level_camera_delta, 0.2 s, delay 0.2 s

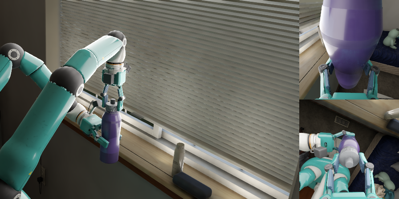R -95 450 1197, 1 100 0, 92 -1 -40, 48. L -87 589 1192, 80 31 -51, -54 -1 -84, 66. Camera 726, 3 33 94, 100 -9 0

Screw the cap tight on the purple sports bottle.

R501501501502599501491 L500499500501500499490
